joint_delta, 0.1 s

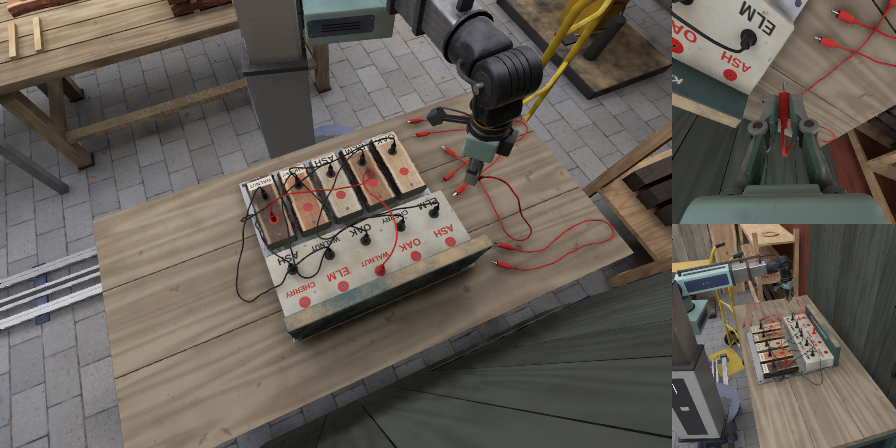R joints 77 95 70 70 6 -89 -40, 211 -604 1019, 13 -9 -99, 60 80 0, 12. Torso joints 696. Base. Camera -105 -936 1606, 5 41 -91, 99 -13 -1

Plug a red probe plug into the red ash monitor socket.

R545518503503563576521488
